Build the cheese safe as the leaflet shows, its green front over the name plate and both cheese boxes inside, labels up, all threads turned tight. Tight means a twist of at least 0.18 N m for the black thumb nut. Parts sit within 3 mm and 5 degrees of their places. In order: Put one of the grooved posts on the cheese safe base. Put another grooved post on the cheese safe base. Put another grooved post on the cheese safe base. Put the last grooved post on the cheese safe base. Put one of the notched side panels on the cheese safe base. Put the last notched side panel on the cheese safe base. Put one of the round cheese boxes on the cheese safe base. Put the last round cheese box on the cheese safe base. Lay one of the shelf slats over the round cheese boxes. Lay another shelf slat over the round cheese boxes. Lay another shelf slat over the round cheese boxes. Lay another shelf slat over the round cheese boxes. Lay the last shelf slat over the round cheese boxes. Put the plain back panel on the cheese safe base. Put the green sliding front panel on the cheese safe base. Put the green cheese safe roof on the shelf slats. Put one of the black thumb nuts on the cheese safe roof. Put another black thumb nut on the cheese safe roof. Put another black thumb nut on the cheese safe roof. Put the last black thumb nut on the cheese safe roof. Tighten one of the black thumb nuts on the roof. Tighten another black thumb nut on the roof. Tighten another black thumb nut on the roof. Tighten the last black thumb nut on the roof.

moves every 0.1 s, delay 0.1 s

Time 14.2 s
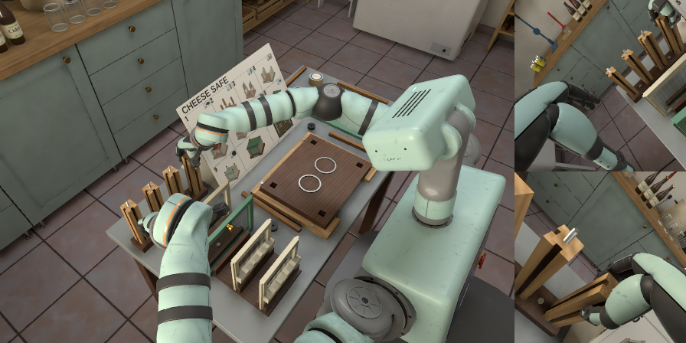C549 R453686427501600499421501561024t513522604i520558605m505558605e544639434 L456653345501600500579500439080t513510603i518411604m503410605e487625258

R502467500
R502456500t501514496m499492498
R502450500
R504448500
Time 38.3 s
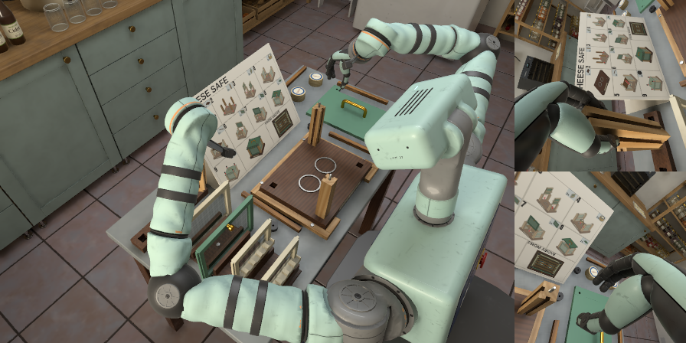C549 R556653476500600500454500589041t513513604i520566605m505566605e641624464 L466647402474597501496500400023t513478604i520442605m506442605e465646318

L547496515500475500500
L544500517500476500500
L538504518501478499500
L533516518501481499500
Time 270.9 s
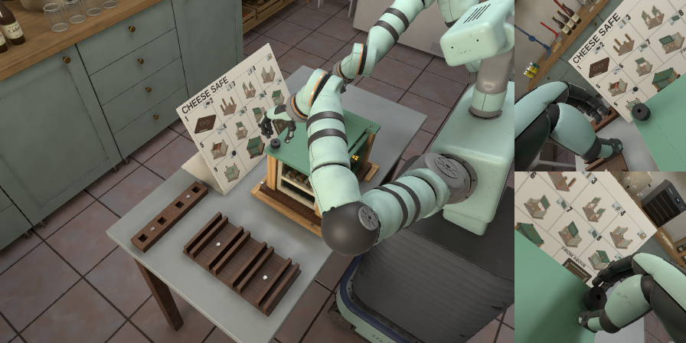C549 R546670475499600500430499571037t512514604i520564605m506564605e619593497 L512653419500600500588500452034t513484604i520438605m506437605e538623334

R503481501
R505474506500501500500
R509472513500502500500
R516477524500504500500
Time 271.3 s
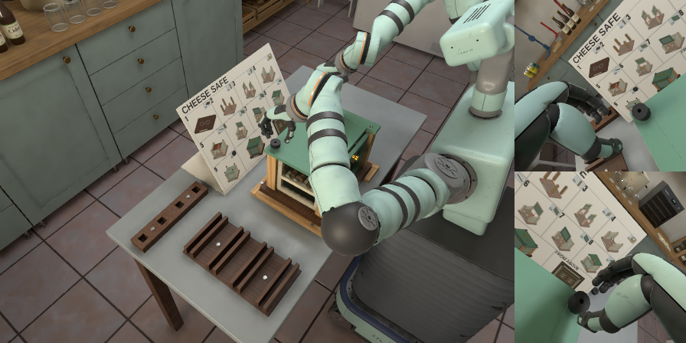C549 R547662477499600501430499572037t512514604i520564605m506564605e622590498 L512653419500600500588500452034t513484604i520438605m506437605e538623334

R523483534500505500500
R528485542500506500500e530502532
R531485548500507499500e534505534
R532485551500508499500e536508532
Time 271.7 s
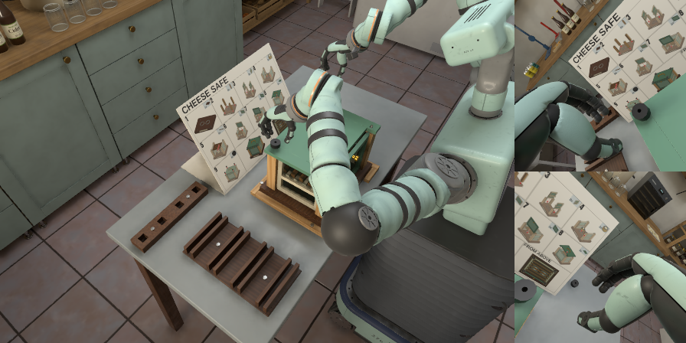C549 R557654493498600500436499577037t512514604i520564605m506564605e634589508 L512653419500600500588500452034t513484604i520438605m506437605e538623334

R533485551501508499500e537513532
R533484551501508499500e538514528
R533485551500508499500
R533485550500508499500e535518521
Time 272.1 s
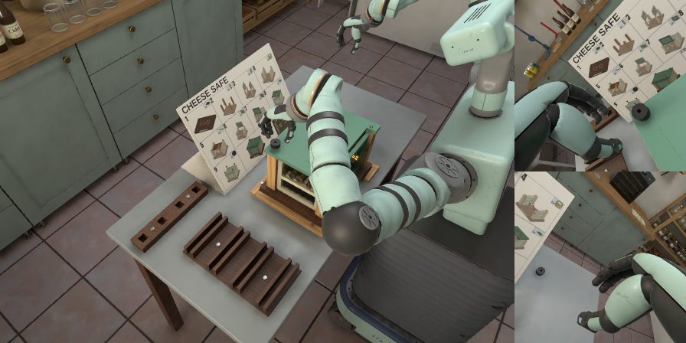C549 R570648515499600500445499584037t512514604i520564605m506564605e652593522 L512653419500600500588500452034t513484604i520438605m506437605e538623334

R532484550501507499500e533520519
R531485549501507499500
R530486546501507499500
R525488537501506499500
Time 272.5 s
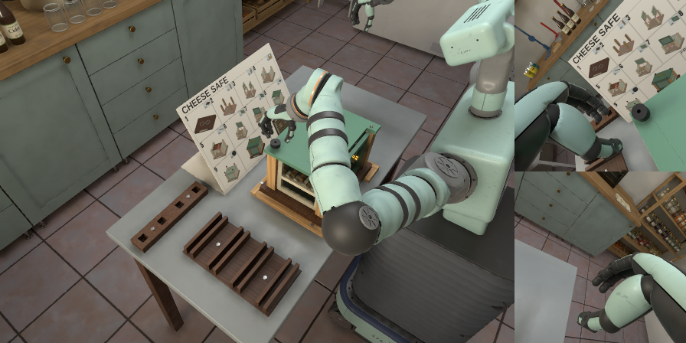C549 R584641537499600500455500589037t512514604i520564605m506564605e668601530 L512653419500600500588500452034t513484604i520438605m506437605e538623334

R518491527501505499500
R509495514
R503497504
R501498500500500500500
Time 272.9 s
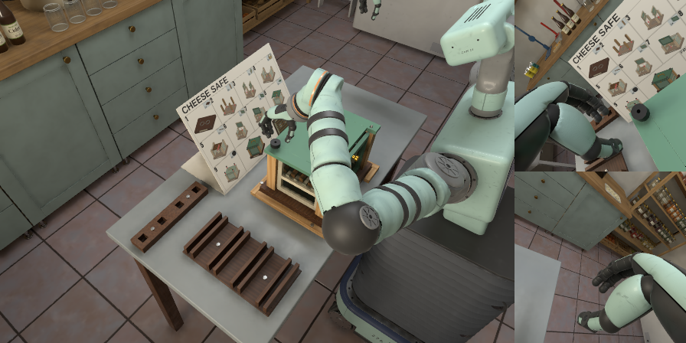C549 R590639547500600500459500591037t512514604i520564605m506564605e674604531 L512653419500600499588500452034t513484604i520438605m506437605e538623334

hold
R501499499
R501499499501499500500
R500498501503497499500
R499497502505494498500
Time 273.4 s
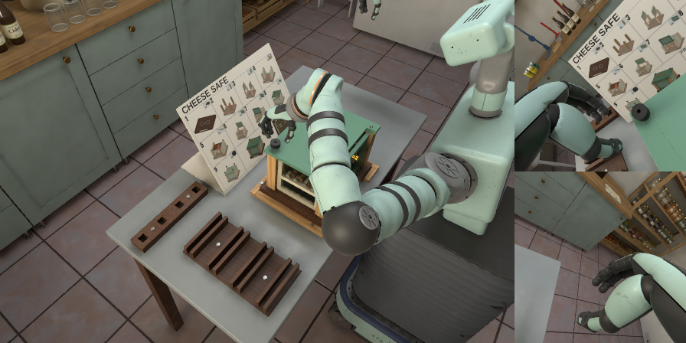C549 R590639547500600501459499591037t512514604i520564605m506564605e674605532 L512653419500600499588500452034t513484604i520438605m506437605e538623334

R497496503508491498500e498498499
R496495505510488497500e499497499
R495492506513485495500e498498500
R494491507517482493500e498499500
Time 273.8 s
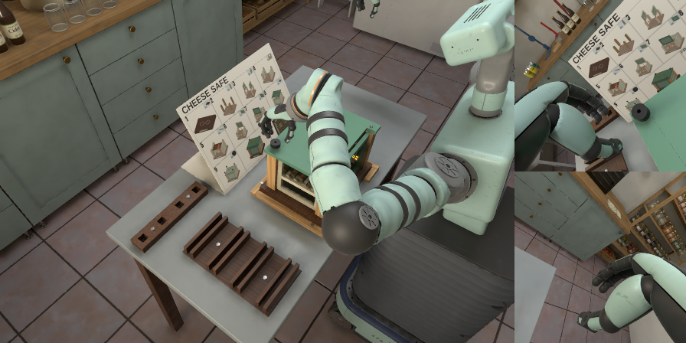C549 R588638549503599512447491584037t512514604i520564605m506564605e674604531 L512653419500600499588500452034t513484604i520438605m506437605e538623334

R492490508520479491500e499499499
R491487509524476490500e499499499
R489483508528474488500
R488480506532473485500e499499500
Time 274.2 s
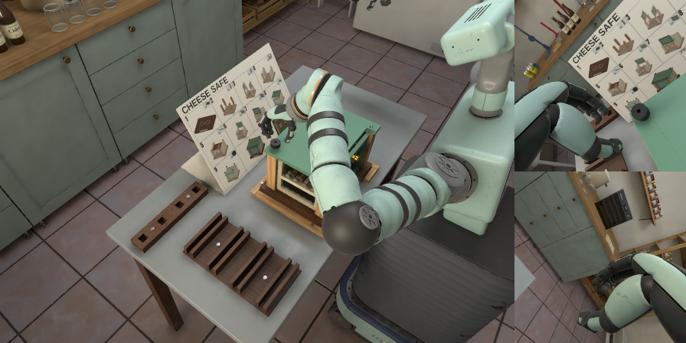C549 R584633554507590543422478558037t512514604i520564605m506564605e674603531 L512653419500600499588500452034t513484604i520438605m506437605e538623334

R486478505536473483500e499498498
R484474502540472481500e499498498
R481470497545471480500e499500500
R475467491544471487500e500502502
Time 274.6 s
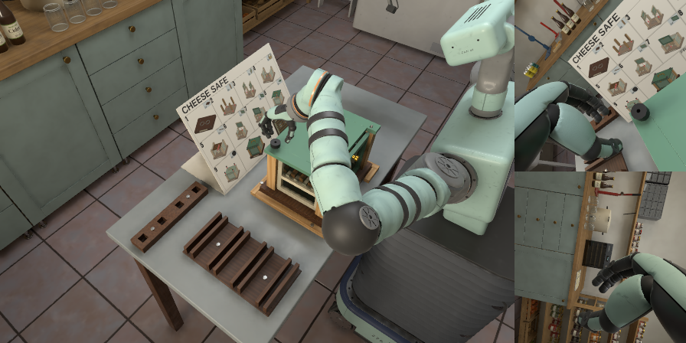C549 R577622557498553585402483509037t512514604i520564605m506564605e674603530 L512653419500600499588500452034t513484604i520438605m506437605e538623334

R470470483534469500500e501506504
R469475476525467507500e503510506
R473481469522465507500e504512507
R480491464522464502500e505512507
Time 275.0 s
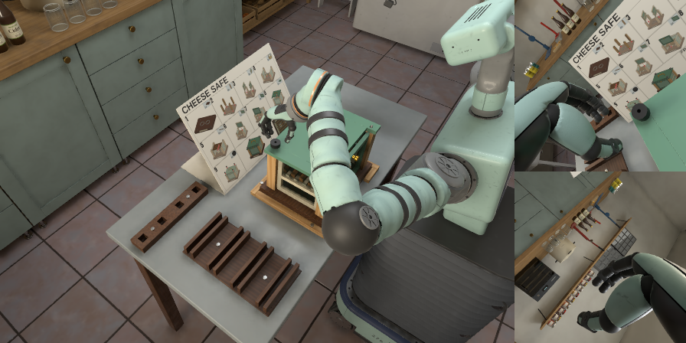C549 R563608550459503591409497459037t512514604i520564605m506564605e675605532 L512653419500600499588500452034t513484604i520438605m506437605e538623334

R488502460524464497500e506512507
R496513459528465492500e505513507
R503518461540467488500
R507516466559469490500
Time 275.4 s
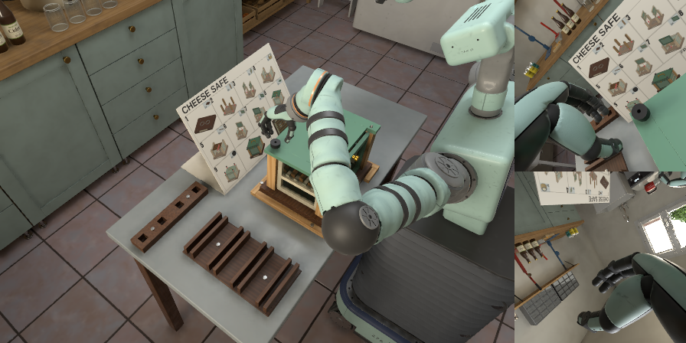C549 R555608532419478554442523422037t512514604i520564605m506564605e677609534 L512653419500600499588500452034t513484604i520438605m506437605e538623334

R511516473571469493500
R515522482574470494500
R517527491572470494500e497505504
R517530498569471493500e495504504
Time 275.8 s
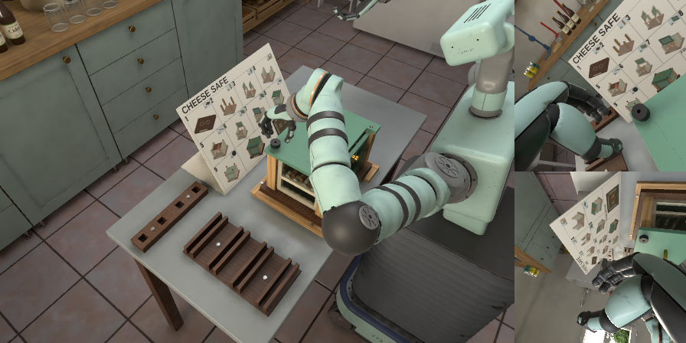C549 R559617518406471481478592467037t512514604i520564605m506564605e679612535 L512653419500600499588500452034t513484604i520438605m506437605e538623334

R518529505564471491500e494499501
R519526512559472489500e493498500
R520523519554474487500e493498500
R521518524549476485500e493498500
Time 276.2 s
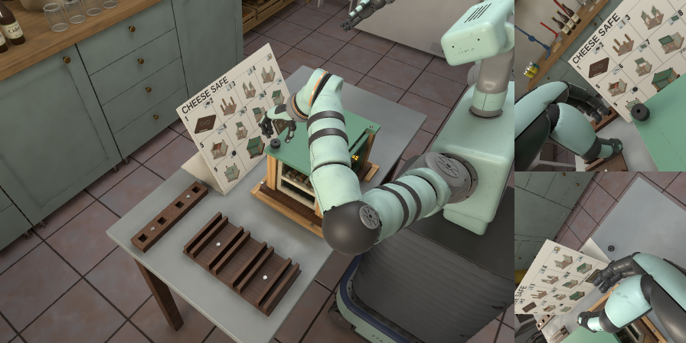C549 R568632519426526438484583554037t512514604i520564605m506564605e678613536 L512653419500600499588500452034t513484604i520438605m506437605e538623334

R522512527544479483500e493497500
R522507528539482482500e493497500
R521502528533485482500e494499501
R520499526528488483500e494498500
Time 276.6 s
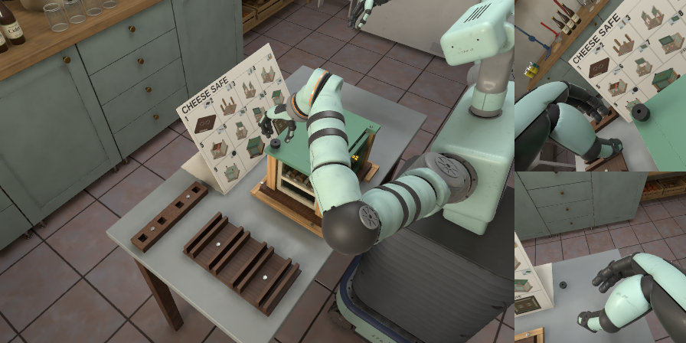C549 R578640531458579455474537589037t512514604i520564605m506564605e676612536 L512653419500600499588500452034t513484604i520438605m506437605e538623334

R518496523524490484500e495498500
R516494519520492485500e495498500
R515494516516494487500e495499500
R512494513513495490500e496499500
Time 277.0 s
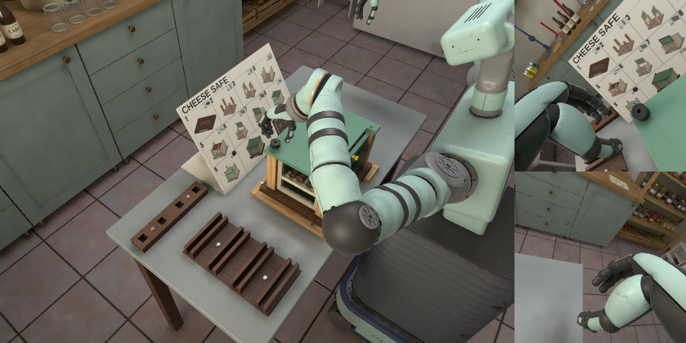C549 R586640543485598484464510593037t512514604i520564605m506564605e675611536 L512653419500600499588500452034t513484604i520438605m506437605e538623334

R510494509510497492500e496499500
R508495506506498494500e496499500
R505496504504499496500e497499500
Re497499500
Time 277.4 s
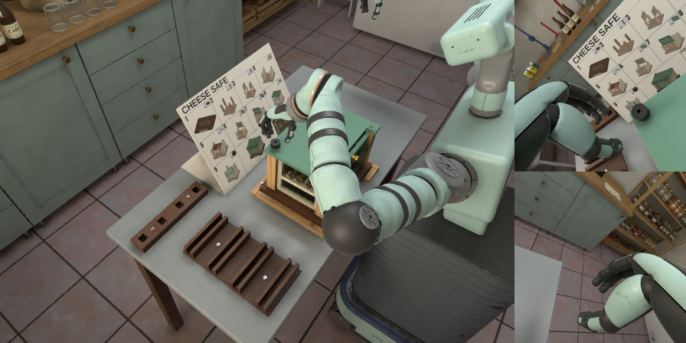C549 R591639548498600498460501592037t512514604i520564605m506564605e674611536 L512653419500600499588500452034t513484604i520438605m506437605e538623334

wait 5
R501499499
hold
hold
R500499499
R496505497500498500500
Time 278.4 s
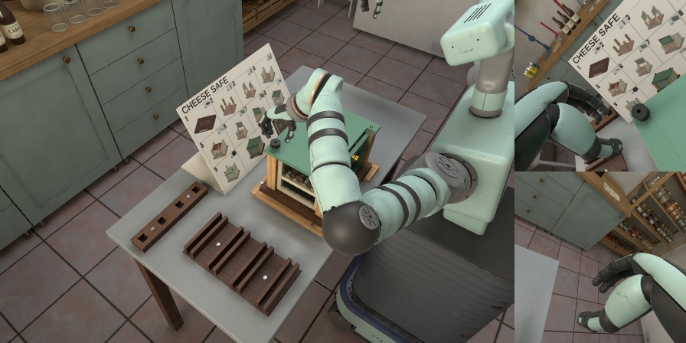C549 R591638548500600500460500592037t512514604i520564605m506564605e674611536 L512653419500600499588500452034t513484604i520438605m506437605e538623334

R490513495500497500500
R483521494500496500500
R476528492500494500500
R470535490500493500500
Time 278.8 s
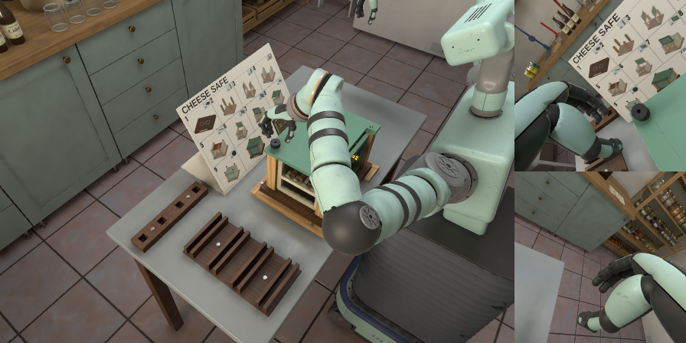C549 R587644547500600500456500590037t512514604i520564605m506564605e671612537 L512653419500600499588500452034t513484604i520438605m506437605e538623334

R467540488500492500500
R465543488500491501500
R464544488500491501500
R465543487500491501500
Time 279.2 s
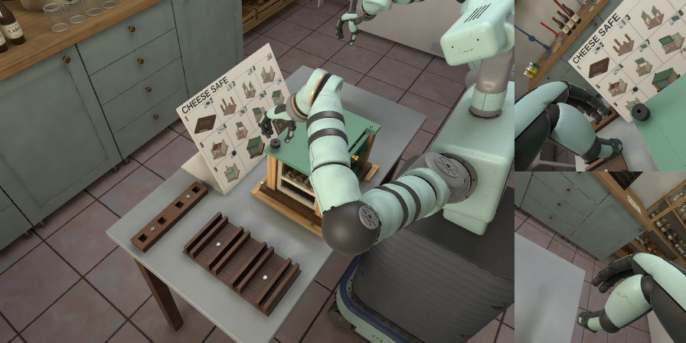C549 R572662542501600500446500584037t512514604i520564605m506564605e658617539 L512653419500600499588500452034t513484604i520438605m506437605e538623334

R465543487500491501500
R464544488500491501500
R464544488500490501500
R464544488500490501500
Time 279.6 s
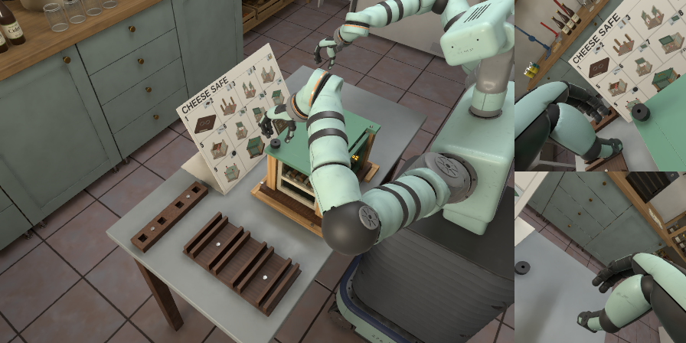C549 R556682537501600500435501576037t512514604i520564605m506564605e642626540 L512653419500600499588500452034t513484604i520438605m506437605e538623334

R465543488500491501500
R466541488500492502500
R468538489500492502500
R474531491500493501500
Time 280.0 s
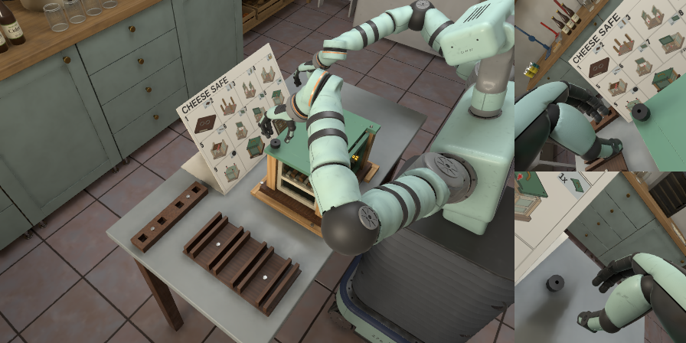C549 R540701531501600500425501567037t512514604i520564605m506564605e627638537 L512653419500600499588500452034t513484604i520438605m506437605e538623334

R482522494501495501500
R491511497
R498502499500499501500
hold
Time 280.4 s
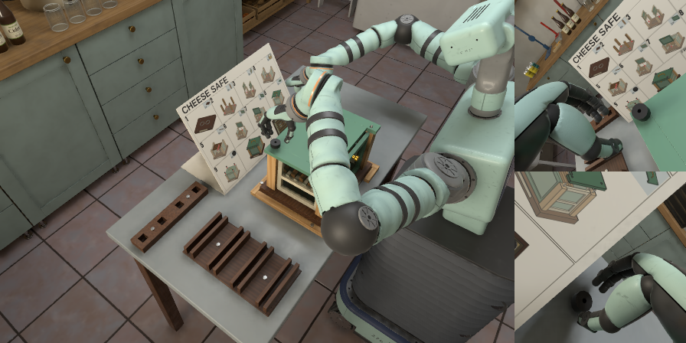C549 R531712528501600500421501561037t512514604i520564605m506564605e619646533 L512653419500600499588500452034t513484604i520438605m506437605e538623334

hold
hold
hold
R501499501
hold
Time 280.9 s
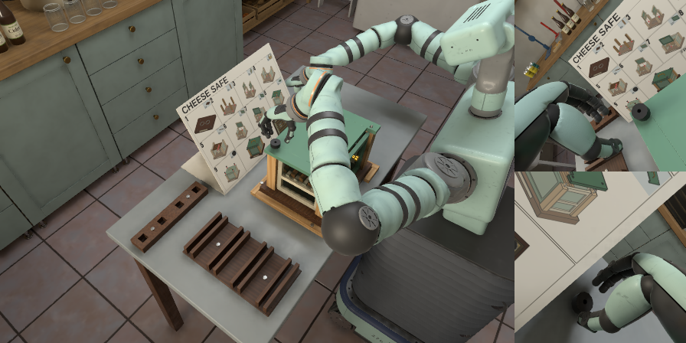C549 R531712528501600500420501561037t512514604i520564605m506564605e619646533 L512653419500600499588500452034t513484604i520438605m506437605e538623334

R502498501
hold
hold
hold
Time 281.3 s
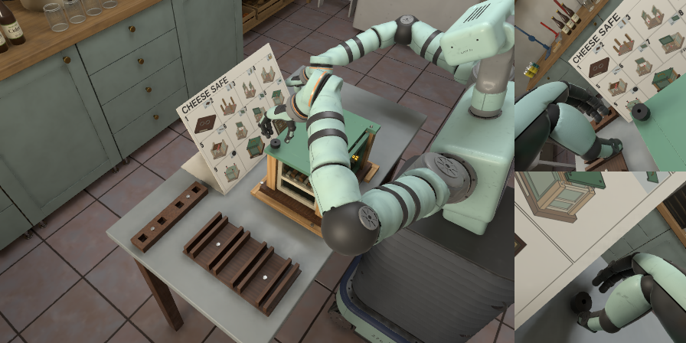C549 R531712529501600500420501561037t512514604i520564605m506564605e619646533 L512653419500600499588500452034t513484604i520438605m506437605e538623334

R500506500500500501500
R500512500
R500513500
R501510499
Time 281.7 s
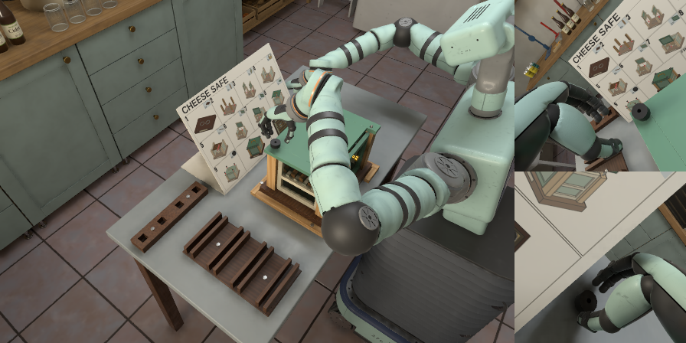C549 R531716529500600500420500561037t512514604i520564605m506564605e619648533 L512653419500600499588500452034t513484604i520438605m506437605e538623334

R502505499
hold
hold
R501499501t500504500i500497500m500498500
R501499501501501501500t500509500i500491500m500492500
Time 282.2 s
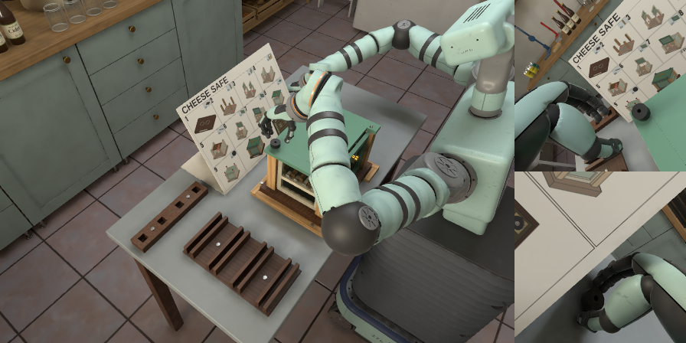C549 R531718529500600500420500560037t512514604i520564605m506564605e619650533 L512653419500600500588500452034t513484604i520438605m506437605e538623334

R501499500t500504500i500496500m500496500
R501499500500500500500t500506499i500497499
Rt500501500i500497500m500498500
R502497500t500504500i500495500m500495500
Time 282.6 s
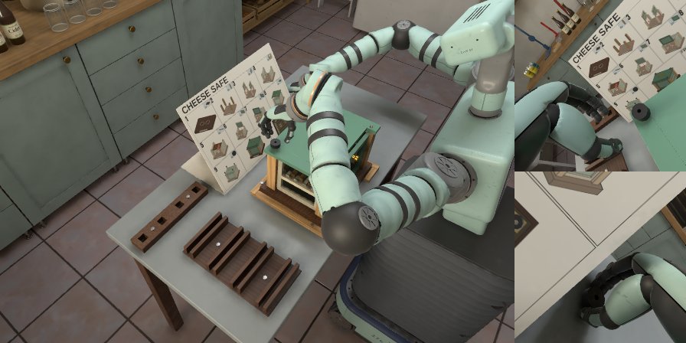C549 R530718529500600501421499561026t513520604i520558605m506559605e618650533 L512653419500600499588500452034t513484604i520438605m506437605e538623334

R502490500i500501500
R501481500t500499500m500498500
R502470499t501505499i500497499
R502460497500501500500t501510497i499493499m499496498
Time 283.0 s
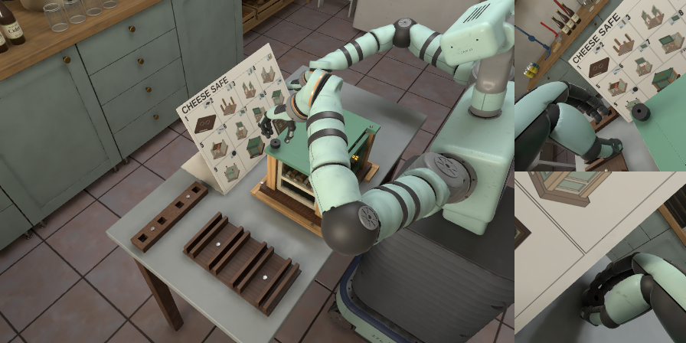C549 R530715529500600500421499561024t513521605i520558605m506556606e619648533 L512653419500600499588500452034t513484604i520438605m506437605e538623334

R504452496500502500500t501509498i499494499m500497498
R506449493500503500500t500509498m500496498
R507454491500504500500t500509498i500495499
R509463487500506499500t501511498i500494499m500495499
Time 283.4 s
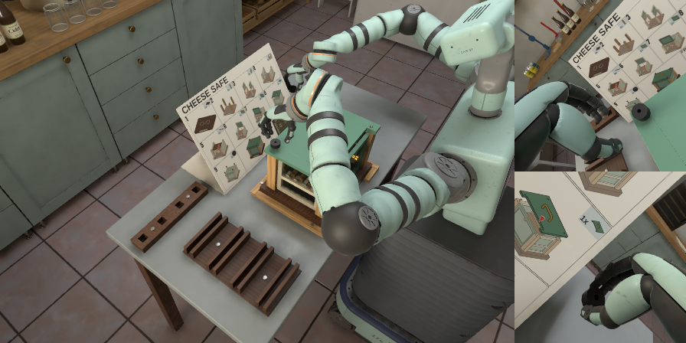C549 R532695527499600501422499563021t513522604i520556605m506556605e621636533 L512653419500600499588500452034t513484604i520438605m506437605e538623334

R515473479500510499500t501512497
R520479469499515500500t501513496i499494498m499494498
R525481460499519500500t501514496i498492498m499492497
R528480455500521499500
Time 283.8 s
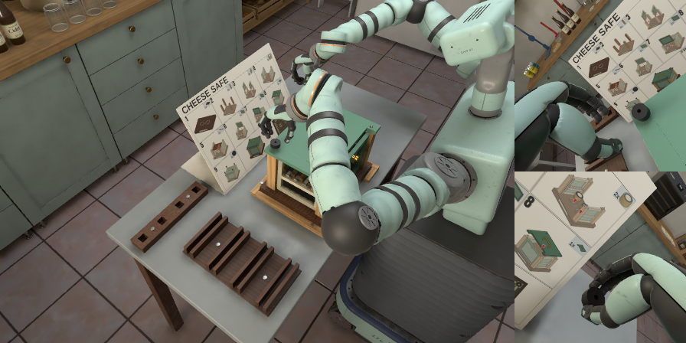C549 R537683518499600500433499574020t512523604i521555605m506556605e622625530 L512653419500600499588500452034t513484604i520438605m506437605e538623334

R530480453500522499500i499492498e488476478
R530480452500522499500e486478475
R530480452500523499500e484479471
R530480452500523499500
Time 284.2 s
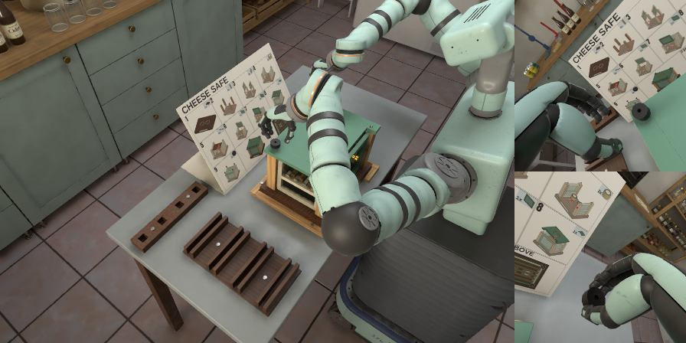C549 R550674498499600500460499592020t512523604i520555605m505556605e618614521 L512653419500600499588500452034t513484604i520438605m506437605e538623334

R530482452500523499500
R531484451499523499500
R532487450499523499500
R531489451500524499500
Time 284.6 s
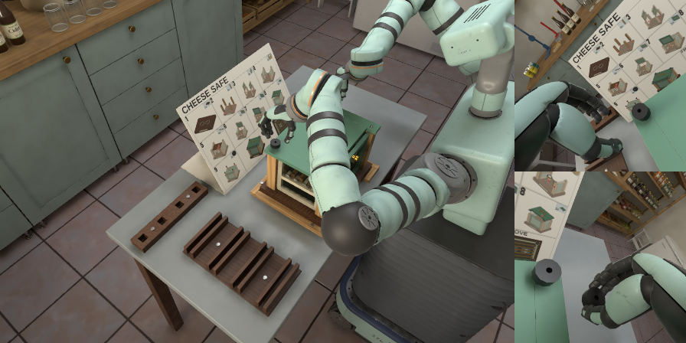C549 R563667477499600500494500600020t512523604i520555605m505556605e613605507 L512653419500600499588500452034t513484604i520438605m506437605e538623334

R530491453500523499500
R528492456499521499500
R523493464499517499500e493496476
R518494473499513500500e497494479
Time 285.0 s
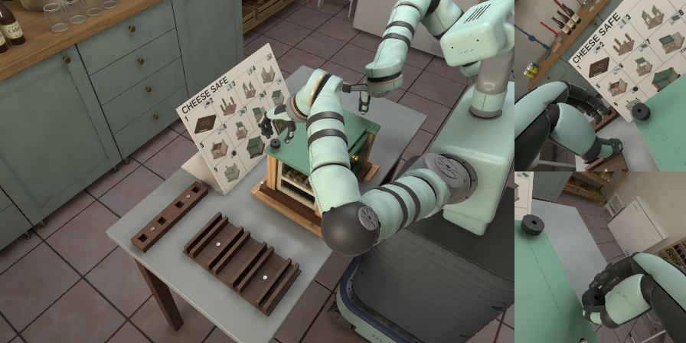C549 R576663457499600501527499596020t512523604i520555605m505556605e607603494 L512653419500600499588500452034t513484604i520438605m506437605e538623334

R511496486500507500500
R504499496
hold
hold
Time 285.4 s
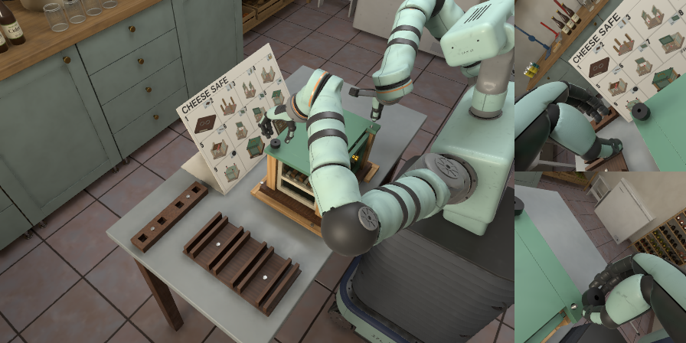C549 R580662449499600501538499592020t512523604i520555605m505556605e607601488 L512653419500600500588500452034t513484604i520438605m506437605e538623335

R501506500501500502500
R501513499503500504500
R502513500502500504500
R502510500
